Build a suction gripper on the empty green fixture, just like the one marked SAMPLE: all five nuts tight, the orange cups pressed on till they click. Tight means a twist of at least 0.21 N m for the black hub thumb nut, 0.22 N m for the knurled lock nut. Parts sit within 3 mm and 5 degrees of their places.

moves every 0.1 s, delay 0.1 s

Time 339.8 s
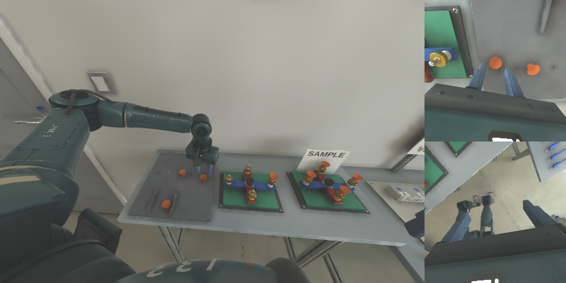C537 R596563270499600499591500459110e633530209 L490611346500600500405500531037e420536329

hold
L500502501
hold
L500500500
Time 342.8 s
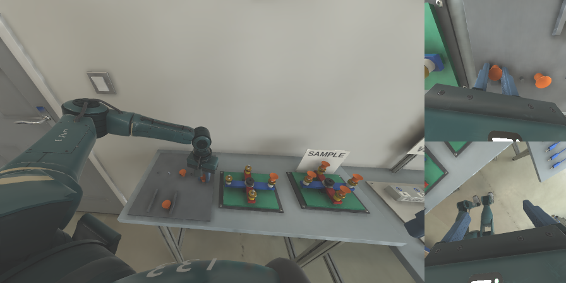C537 R596563270500600499591500459110e633530209 L491622346500600500405500530024e422541330

hold
L500494500500500500497
L501484500e499491500
Re500497498 L507472501500500500497e503485501
L516461501
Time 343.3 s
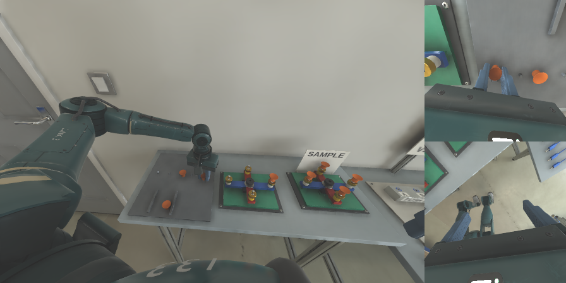C537 R596564270500600499591500459110e633530209 L492616346500600500405500530023e422538330

L526459502500501501500
L536463503500501501497
L544473504
L549482505e547490508
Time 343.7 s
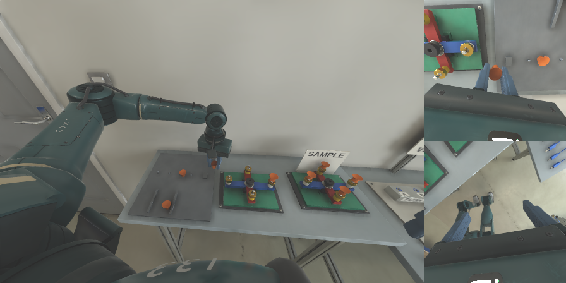C537 R596564270500600499591500459110e633529209 L507600348499600500405499531023e435532334

L551491505500500501500
L552498504
L548503504500501500497
L540506504
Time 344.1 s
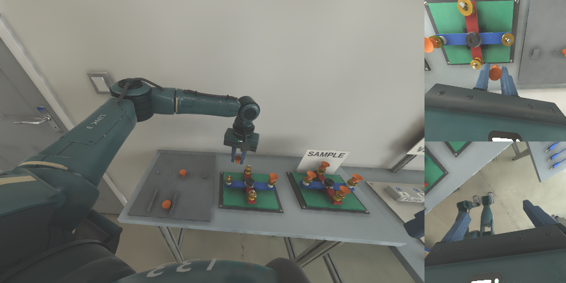C537 R596564270500600499591500459110e633529209 L529598350498600499405498532022e457532335

L527509503
L513510502
L504509501
hold
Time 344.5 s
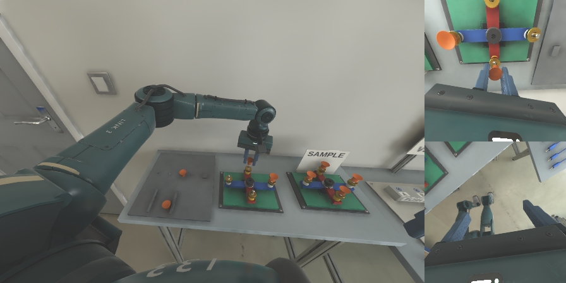C537 R596564270500600499591500459110e633529209 L537602351498600499405499532024e465535334

L500501500500500500507
hold
L500500500500500500507
hold
hold
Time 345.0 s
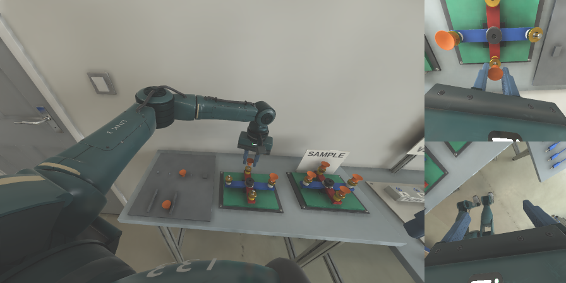C537 R596564270500600499591500459110e633529209 L537602351498600499405499532027e465535334

L499504500501500499507e498497500
L499508500502500499500
L500508500
L500506500
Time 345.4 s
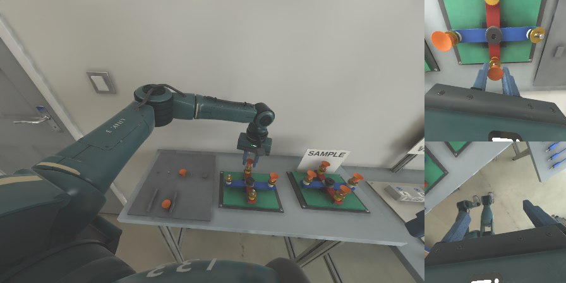C537 R596563270499600499591500459110e633529209 L537603351499600501405499532028e465534334

L500504500
hold
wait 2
L500500500500500500490
L500501500
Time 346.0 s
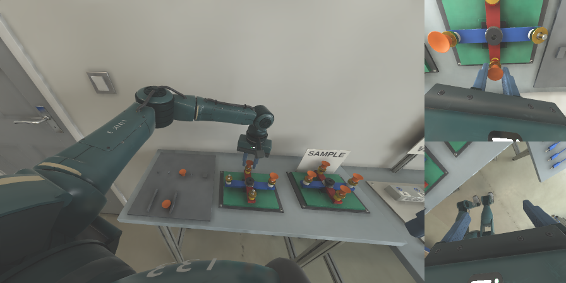C537 R596563270500600499591500459110e633529209 L537605351499600501405499532028e465535334

hold
L500501500
L500504500
L500506500
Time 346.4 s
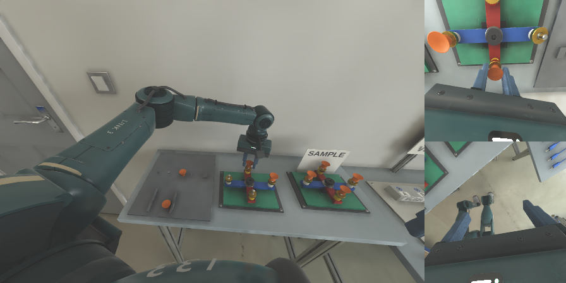C537 R596563270500600499591500459110e633529209 L537605351499600501405499532027e465535335

L500508500
L499510500
hold
L499510499
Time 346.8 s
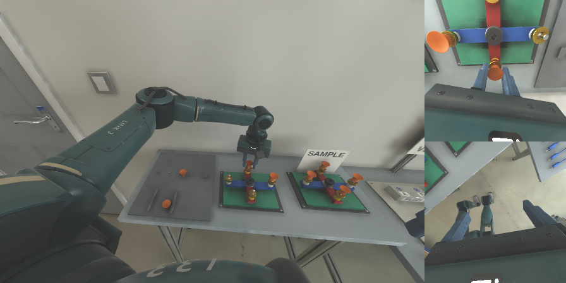C537 R596563271500600499591500459110e633529209 L537605351500600502405499532027e465536335

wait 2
L499505499
L499501499
L499499499
L500498499
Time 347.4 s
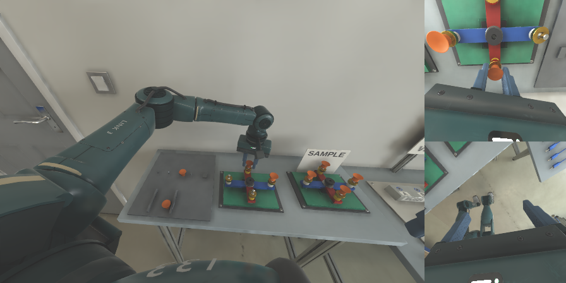C537 R596563270499600499591500459110e633529209 L536605351500600502405499532027e465535334

L500497499
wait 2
L500497500500500500510
hold
L499499500
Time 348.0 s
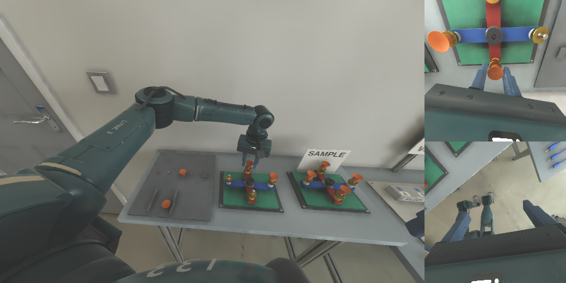C537 R596563270500600499591500459110e633529209 L537604351500600502405499532036e465535334

L499501500
hold
hold
L500491500
L498481500
